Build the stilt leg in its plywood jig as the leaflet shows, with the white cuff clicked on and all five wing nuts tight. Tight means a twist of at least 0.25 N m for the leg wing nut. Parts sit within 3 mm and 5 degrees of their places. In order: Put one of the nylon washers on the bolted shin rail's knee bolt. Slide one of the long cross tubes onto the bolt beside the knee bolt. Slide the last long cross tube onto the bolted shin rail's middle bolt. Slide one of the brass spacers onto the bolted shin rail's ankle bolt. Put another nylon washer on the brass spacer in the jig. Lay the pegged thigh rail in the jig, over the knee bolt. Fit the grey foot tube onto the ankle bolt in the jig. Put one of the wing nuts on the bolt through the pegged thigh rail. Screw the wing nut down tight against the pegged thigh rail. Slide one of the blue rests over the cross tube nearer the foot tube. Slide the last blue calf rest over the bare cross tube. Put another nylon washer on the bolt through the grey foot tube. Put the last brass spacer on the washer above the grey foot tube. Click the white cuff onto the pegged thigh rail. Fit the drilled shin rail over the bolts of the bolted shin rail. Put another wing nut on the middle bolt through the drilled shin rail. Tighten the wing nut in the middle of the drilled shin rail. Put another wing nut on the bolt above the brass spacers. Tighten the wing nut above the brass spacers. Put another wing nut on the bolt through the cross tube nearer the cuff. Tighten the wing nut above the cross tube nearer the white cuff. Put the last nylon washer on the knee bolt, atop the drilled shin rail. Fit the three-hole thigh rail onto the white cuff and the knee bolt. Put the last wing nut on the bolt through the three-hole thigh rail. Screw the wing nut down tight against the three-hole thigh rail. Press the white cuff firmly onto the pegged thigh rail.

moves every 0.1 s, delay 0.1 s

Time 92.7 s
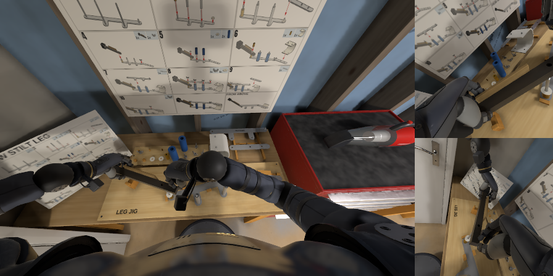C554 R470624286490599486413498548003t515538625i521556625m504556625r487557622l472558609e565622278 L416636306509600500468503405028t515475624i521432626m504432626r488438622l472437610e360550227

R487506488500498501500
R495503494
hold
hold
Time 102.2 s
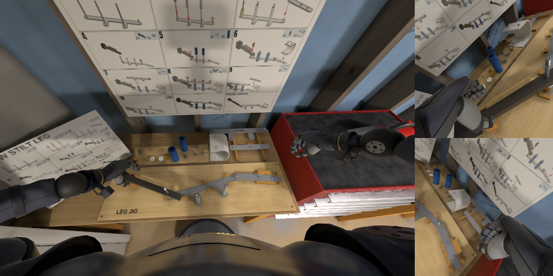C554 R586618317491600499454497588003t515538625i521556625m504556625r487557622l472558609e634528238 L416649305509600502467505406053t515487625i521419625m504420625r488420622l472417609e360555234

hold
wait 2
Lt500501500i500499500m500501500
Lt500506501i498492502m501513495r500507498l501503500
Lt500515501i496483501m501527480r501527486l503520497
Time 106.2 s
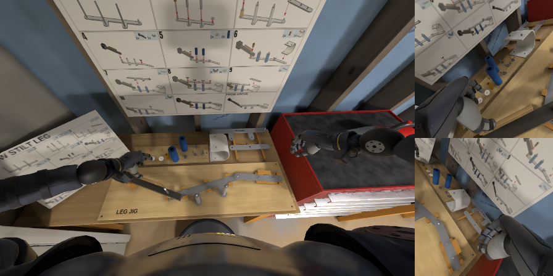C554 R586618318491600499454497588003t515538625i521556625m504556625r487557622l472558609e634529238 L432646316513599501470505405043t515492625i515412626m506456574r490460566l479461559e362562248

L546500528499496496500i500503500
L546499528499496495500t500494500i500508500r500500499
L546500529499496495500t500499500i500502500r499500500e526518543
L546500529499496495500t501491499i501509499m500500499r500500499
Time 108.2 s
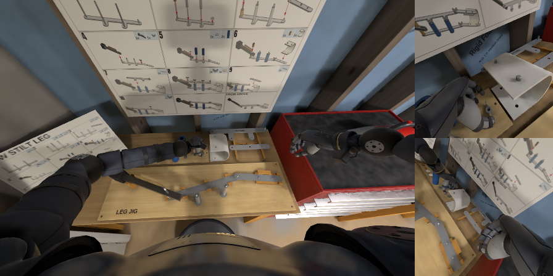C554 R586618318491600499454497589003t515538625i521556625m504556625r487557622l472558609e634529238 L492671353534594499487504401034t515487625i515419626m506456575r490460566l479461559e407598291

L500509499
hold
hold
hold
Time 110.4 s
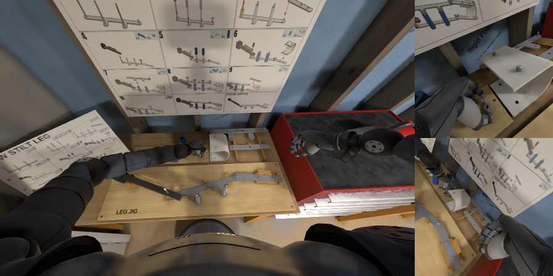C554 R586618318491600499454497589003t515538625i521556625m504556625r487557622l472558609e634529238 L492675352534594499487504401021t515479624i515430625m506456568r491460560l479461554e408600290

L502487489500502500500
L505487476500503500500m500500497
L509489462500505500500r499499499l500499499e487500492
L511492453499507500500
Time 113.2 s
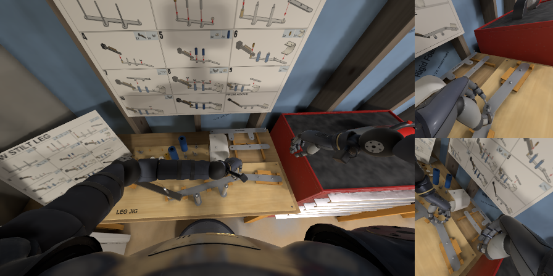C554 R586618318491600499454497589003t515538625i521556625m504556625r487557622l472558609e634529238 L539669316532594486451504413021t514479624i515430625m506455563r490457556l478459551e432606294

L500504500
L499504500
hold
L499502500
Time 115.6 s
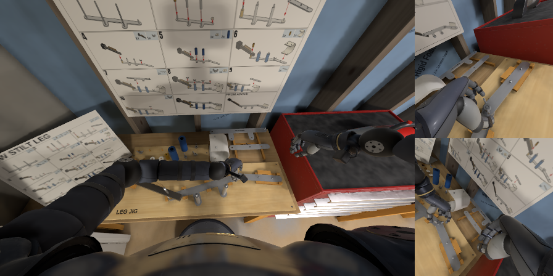C554 R586618318491600499454497589003t515538625i521556625m504556625r487557622l472558609e634529238 L539670316532594486451504413035t514487624i515420626m506456566r490458558l478459552e433607293

Lm500501505r500500504
L496501499501496503500m500501504r500500502l500500502
L491503498503490507500r500500502l500500502
L490503493504487510500
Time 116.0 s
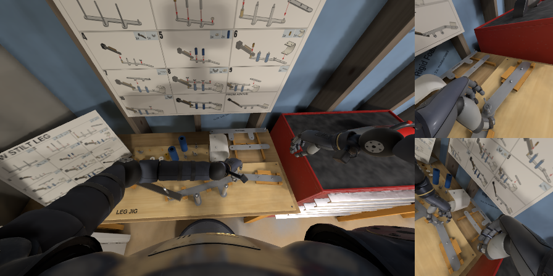C554 R586618318491600499454497589003t515538625i521556625m504556625r487557622l472558609e634529238 L538670316530594487453503412036t515489624i515418626m506456573r490459564l479461557e433608292

L492501489504486511500r500500502l501500502
L501500488503486511500r500501501
L513500490502486511500
L520499491502485512500e547511485
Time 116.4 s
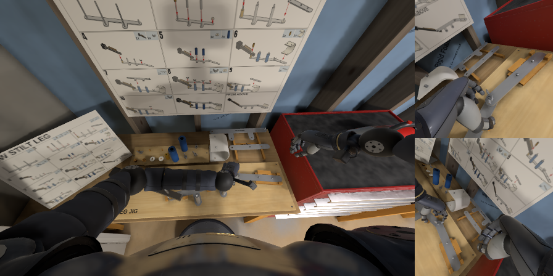C554 R586618318491600499454497589003t515538625i521556625m504556625r487557622l472558609e635529238 L535671313517598497471502404036t515489624i515418626m506457574r490459566l479461559e439613288

L520499491501485512500e549510482
L516499488500489509500i501500500e538506484
L510499487500495505500e523505487
L505499486500498502500i502503500e509506488
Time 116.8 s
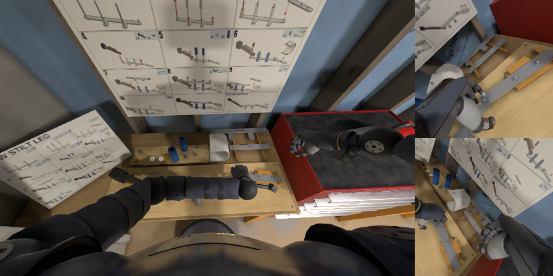C554 R586618318491600499454497589003t515538625i521556625m504556625r487557622l472558609e634529238 L541671309502600500491500400038t515489624i514415625m506457574r490460566l479461560e457616281

L500500486i502505500e501508488
L496500486i502507500e495507490
L492500488i501508500
L489501492i500509500
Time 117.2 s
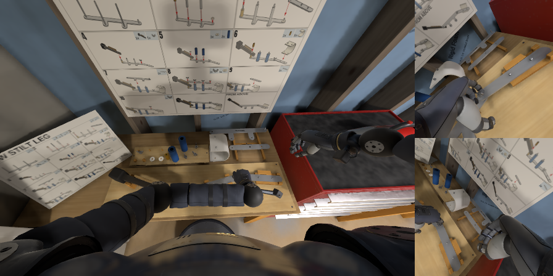C554 R586618318491600499454497588003t515538625i521556625m504556625r487557622l472558609e634529238 L541671304500600500493500400039t515489624i516413625m506457574r490460566l479461560e458619277

L486501496i499508500
L486501501
L487500505
L489500509i498500499
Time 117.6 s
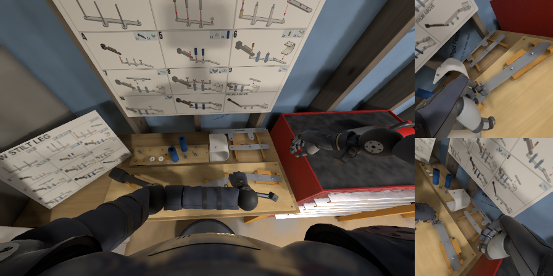C554 R586618318491600499454497589003t515538625i521556625m504556625r487557622l472558609e634529238 L537671302500600500492500400034t515489624i517422625m506457574r490460566l479461560e453621276

L492500512i498498500
L496501513i498496500
L500501514i498495500
L504500513i499494500
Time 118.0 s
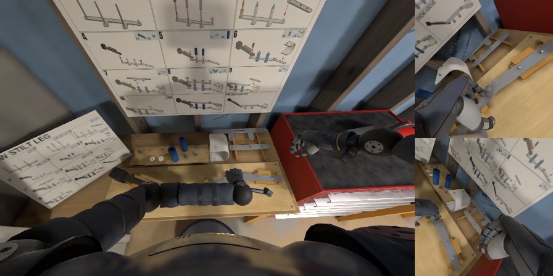C554 R586618318491600499454497589003t515538625i521556625m504556625r487557622l472558609e634529238 L534671306500600500492500400033t515488624i515424625m506457574r490460566l479461560e450620278

L508500512i499492500
L511500508i500492500
L514500504i500492500
L515500500e513496502
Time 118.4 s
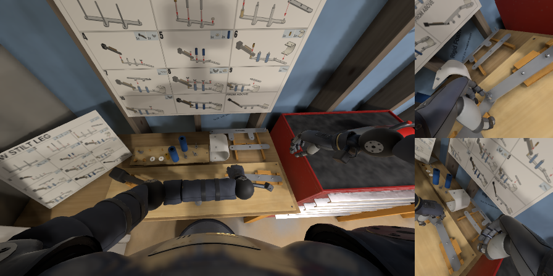C554 R586618318491600499454497589003t515538625i521556625m504556625r487557622l472558609e635529238 L536671311500600500493500400035t515488624i514420625m506457574r490460566l479461560e453619279

L514500496
L511499492i502498500
L509499489i502501501
L506499487
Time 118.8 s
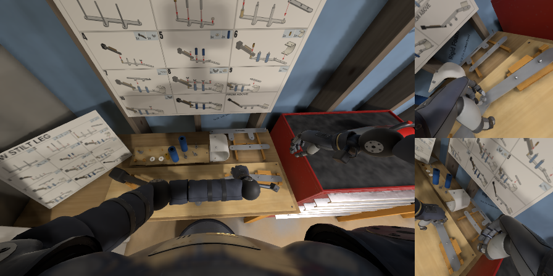C554 R586618318491600499454497589003t515538625i521556625m504556625r487557622l472558609e634529238 L541671309500600500493500400039t515488624i513412625m506457574r490460566l479461560e458618278

L502500485i502506501
L497500486i502508500
L493500487i502510500
L490501490i501511500
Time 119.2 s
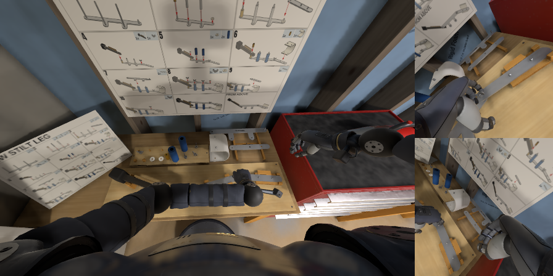C554 R586618318491600499454497589003t515538625i521556625m504556625r487557622l472558609e634529238 L542671305500600501493501400040t515489624i515410625m506457574r490460566l479461560e458619276

L487501493i500511500
L485501498i499509500
L486501503
L488500507i498502500
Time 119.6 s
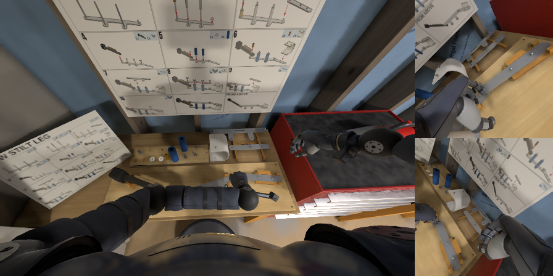C554 R586618318491600499454497589003t515538625i521556625m504556625r487557622l472558609e634529238 L537671302500600500492500400035t515489624i517421625m506457574r490460566l479461560e453621276

L491500510i498499500e492497507
L494501513i498497500
L498501514i498495500
L502500513i498494500
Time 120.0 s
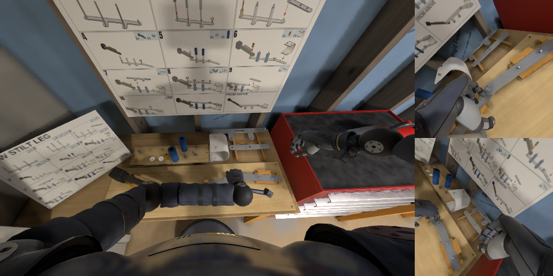C554 R586618318491600499454497589003t515538625i521556625m504556625r487557622l472558609e634529238 L534671306500600500492500400033t515488624i516425625m506457574r490460566l479461560e450620278

L506500512i499492500
L507500509i499491500
Li500491500
Li500493500
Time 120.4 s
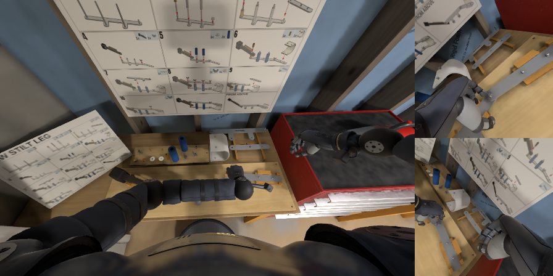C554 R586618318491600499454497589003t515538625i521556625m504556625r487557622l472558609e635529238 L535672310500600500493500400035t515488624i514421625m506457574r490460566l479461560e453619279

Li501495500
hold
hold
L506500502
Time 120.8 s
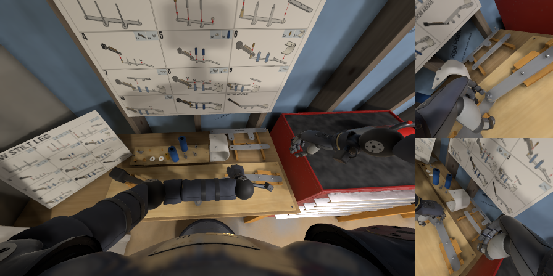C554 R586618318491600499454497589003t515538625i521556625m504556625r487557622l472558609e634529238 L536671311500600500493500400037t515489624i514416625m506457574r490460566l479461560e453619279

L512500502i502499500
L514500499
L512500495
L510500492i501501500
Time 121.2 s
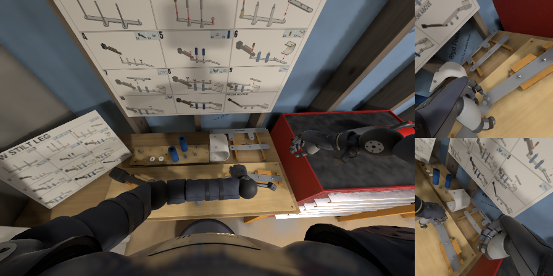C554 R586618318491600499454497589003t515538625i521556625m504556625r487557622l472558609e635529238 L539672311500600500493500400038t515489624i515415625m506457574r490460566l479461560e457618279

L508500489
L504500486i501504500
L500500485i501505500e499502498
L496501486i501506500
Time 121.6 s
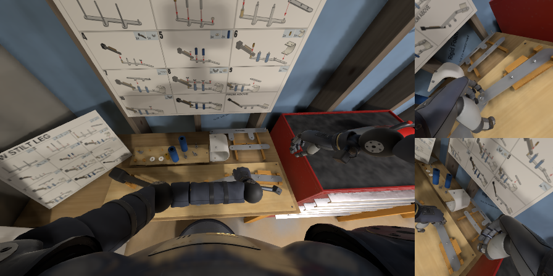C554 R586618318491600499454497589003t515538625i521556625m504556625r487557622l472558609e634529238 L542671307500600500493500400039t515489624i515413625m506457574r490460566l479461560e459619277

L492501488i501508500
L489501491i501509500
L486500494i500509500
L485501499i499507500
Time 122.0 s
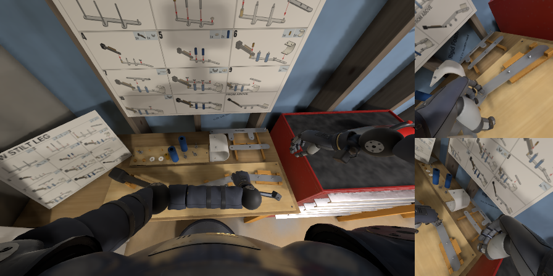C554 R586618318491600499454497588003t515538625i521556625m504556625r487557622l472558609e634529238 L540671303500600501492501400037t515489624i517416625m506457574r490460566l479461560e456620276

L485501503i498504500
L488501508
L490501511i498499500
L494501513i498497500
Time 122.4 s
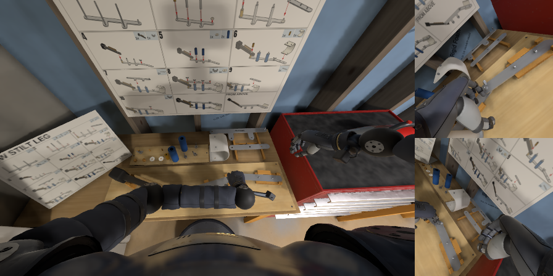C554 R586618318491600499454497589003t515538625i521556625m504556625r487557622l472558609e634529238 L535671304500600500492500400033t515488624i516424625m506457574r490460566l479461560e451620277

L498501513i498495500
L503500513i499494500
L506500512i499492500e507495506
L510500510i499491500e510495506
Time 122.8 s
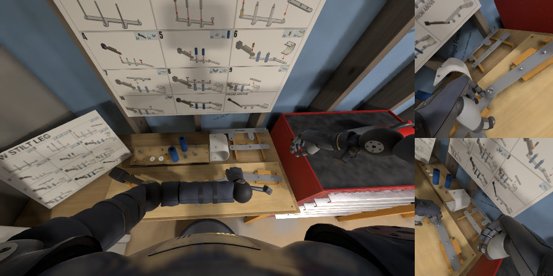C554 R586618318491600499454497589003t515538625i521556625m504556625r487557622l472558609e634529238 L534672309500600500492500400033t515488624i515424625m506457574r490460566l479461560e451619279

L512500507i500491500e512496503
L514500501i501493500
L514500497
L512500492
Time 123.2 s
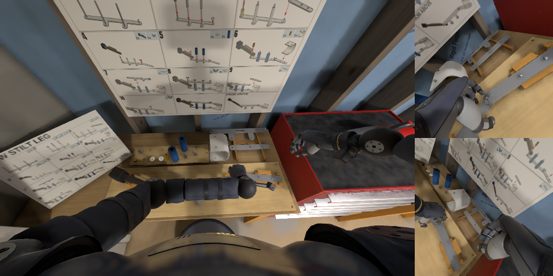C554 R586618318491600499454497589003t515538625i521556625m504556625r487557622l472558609e634529238 L539672311500600500493500400037t515488624i513415625m506457574r490460566l479461560e456618279

L509500490i502500500
L506500488i502503500
L502500486i502505501
L498500486i502507501
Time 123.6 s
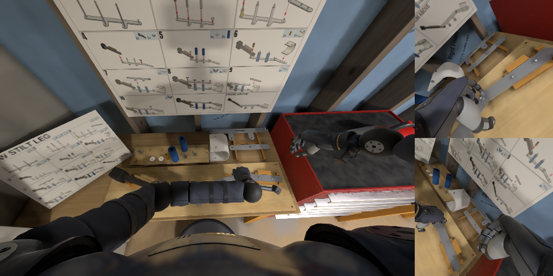C554 R586618318491600499454497589003t515538625i521556625m504556625r487557622l472558609e634529238 L542672308500600500493500400040t515489624i514411625m506457574r490460566l479461560e459618278

L494500487i502509501
L490500489i501511500
L487501492i500512500
L486501497i499510500
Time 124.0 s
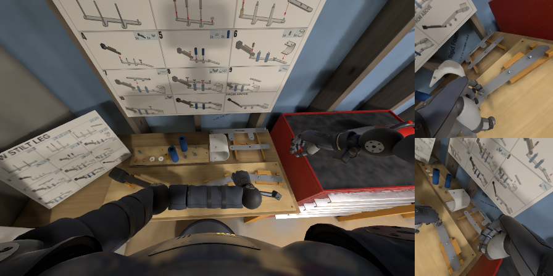C554 R586618318491600499454497589003t515538625i521556625m504556625r487557622l472558609e634529238 L540672303500600501493501400039t515489624i517413626m506457574r490460566l479461560e457620276

L486501501i499506500e487499504
L487500506i498503500
L489500510
L493501513i498498499
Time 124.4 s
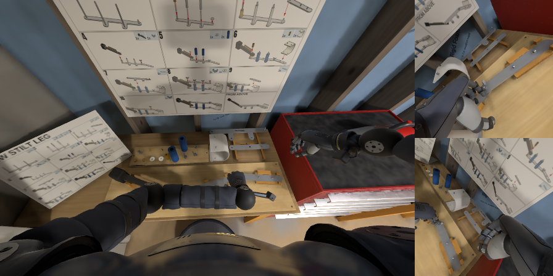C554 R586618318491600499454497588003t515538625i521556625m504556625r487557622l472558609e634529238 L535672303500600500492500400033t515488624i517424626m506457574r490460566l479461560e452620277

L497501513i498496499
L501501513i498493500
L505500513i498491500
L509500511i499490500
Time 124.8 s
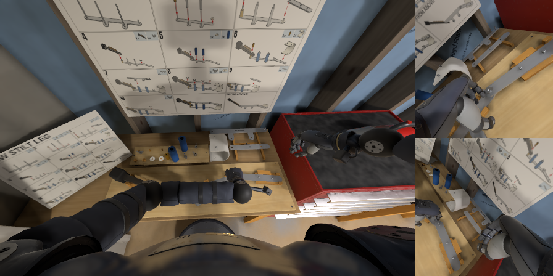C554 R586618318491600499454497589003t515538625i521556625m504556625r487557622l472558609e634529238 L534672308500600500492500400032t515488624i515425625m506457574r490460566l479461560e451619279

L512500508i500490500
L514500503
L513500499i501495500
L509499498i502497501
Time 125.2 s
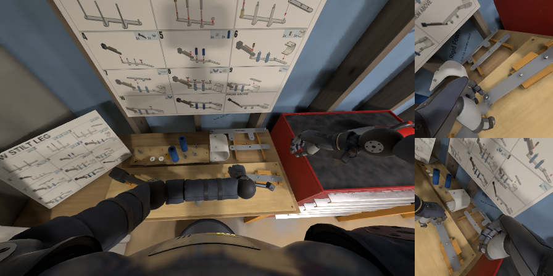C554 R586618318491600499454497589003t515538625i521556625m504556625r487557622l472558609e635529238 L538672311500600500493500400037t515488624i513416625m506457574r490460566l479461560e456618279

L504499498i502499501
Li503501501
Li503503500
Li503504500
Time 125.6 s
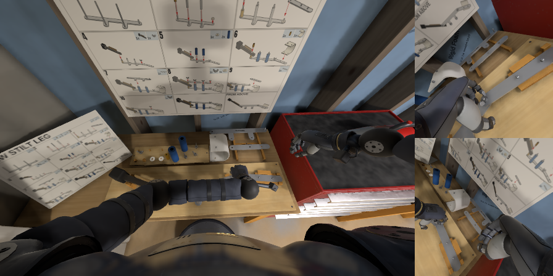C554 R586618318491600499454497589003t515538625i521556625m504556625r487557622l472558609e635529238 L540672311500600500493500400039t515489624i514413625m506457574r490460566l479461560e458618279

L502500499i502505500
hold
Lt500496500i501501500
L501500500t500489500i500499500
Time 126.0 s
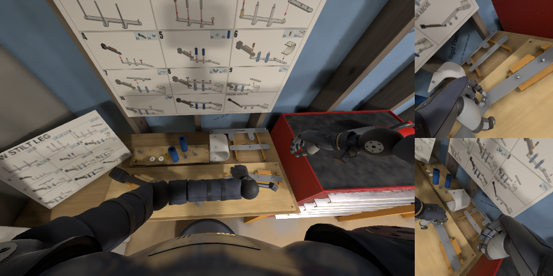C554 R586618318491600499454497589003t515538625i521556625m504556625r487557622l472558609e635529238 L540672311500600500493500400038t515489624i515415625m506457574r490460566l479461560e457618279

L500500502t500489500
L500500503t500490500
L499500504t500492500
L498500504t500492500
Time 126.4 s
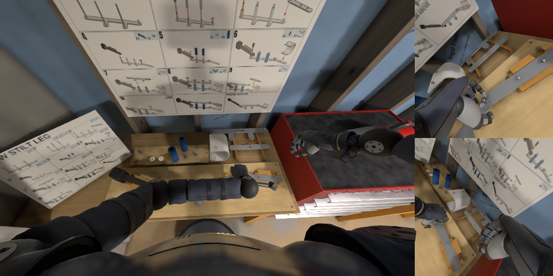C554 R586618318491600499454497589003t515538625i521556625m504556625r487557622l472558609e634529238 L540672312500600500493500400027t515477624i515414625m506457574r490460566l479461560e457618279

L498500504t500499499i500507500
L498500504t501487496i501522498m500500498r500499498l500499498
L498500504t500499500i500506500m500500501r500500501l500499500e499497505
L498500504t500502501i500507500m500500501r500500501l500500501
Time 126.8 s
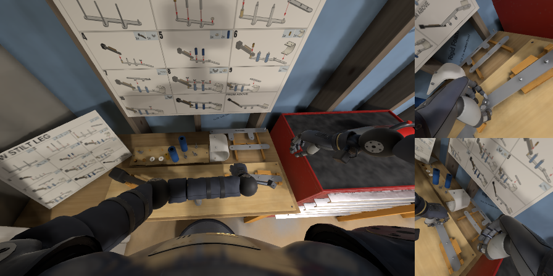C554 R586618318491600499454497589003t515538625i521556625m504556625r487557622l472558609e634529238 L540672313500600500493500400015t516470623i515423625m506456573r490460565l479461559e457618280

L499500504t499504502i500496501
L499500504t500497499i501507499l500501500
L499500504500502500500t502479493i503523494m500500497r500500497l500500498
L499500502500508500500t500500501i500507500m500499500r500500499l501500500
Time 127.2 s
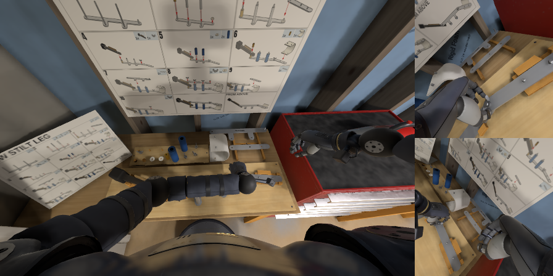C554 R586618318491600499454497589003t515538625i521556625m504556625r487557622l472558609e634529238 L539672315500600500493500400012t515469624i516427625m506457574r490460566l479461560e456617281

L499499501500515500500t499500500i499500500m500500501
L499500500500523500500t499489495i501513495m500500499r500500499l500500499
L499501500500528500500t502473486i505528487m500500497r500500497l500500497
L499500500500529500500t501473487i505529487e477487518
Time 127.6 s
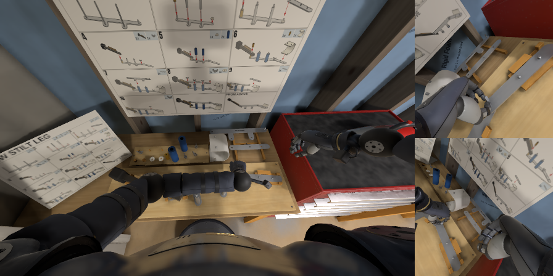C554 R586618318491600499454497589003t515538625i521556625m504556625r487557622l472558609e634529238 L539672316500600500472500404000t518462622i515437624m506456574r490460565l479461559e451615284

L500499500500530499500t501475489i505524490m500500497r500500497l501499497
L501499500500530499500t499479491i503519492m500500497r500500497
L502500500500530499500t497485493i502514494m500500497l501499498
L502500499500530500500t496491496i502507497m500500497r500500497l500500498e491476521
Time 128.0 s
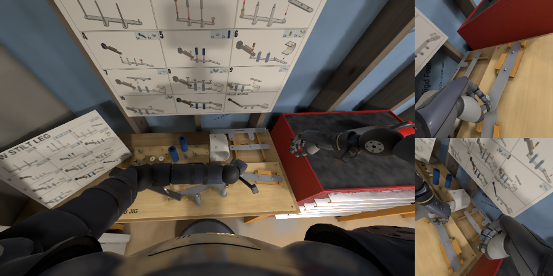C554 R586618318491600499454497589003t515538625i521556625m504556625r487557622l472558609e635529238 L539672316500600501433500425000t521458622i516442623m507456569r490460561l479460555e443609292

L502500499499530500500t496496498i501503499m500500497l500500498
L502500499499530500500t494499500i500499500m500500497r500499497l500500498
L501500498499530499500t493502501i500498501m500500497l500499498
L501500497499529499500t493503501i500497501m500499498r500498499l500499499
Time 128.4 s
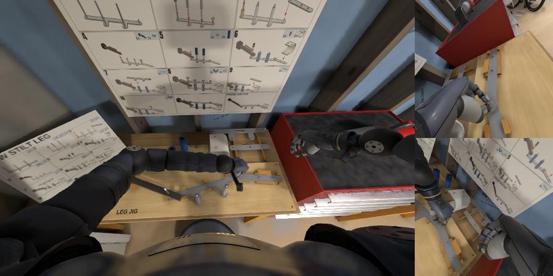C554 R586618318491600499454497589003t515538625i521556625m504556625r487557622l472558609e635529238 L539672316499600500408500461000t523459622i516440623m507456565r490460558l479460553e441598301

L501501497500527500500t492505501i500497501m500499501r499498501l500499501
L501501498500526500500i500497501m500500503r499499502l500500502
L501501497500525500500r500500502
L501500497499523500500t490504501i500498500m500500502r500501502l501501501e504516492
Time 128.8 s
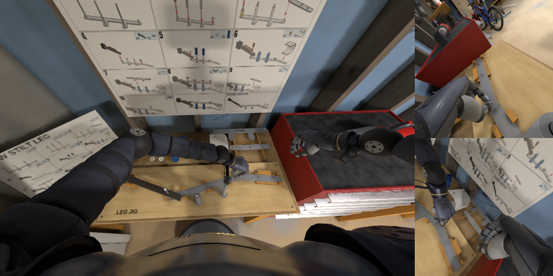C554 R586618318491600499454497589003t515538625i521556625m504556625r487557622l472558609e634529238 L539672317500600501400500500000t526459622i516439624m507456565r490458558l478459553e445586307

L500500496499519500500i500501500r500500501
L500501496499514500500e503517490
L500501495499512500500t489502501i501503500m500500499r500499498l500499499e505514491
L499500495499512500500t488500501m500500498l500499498e505512492
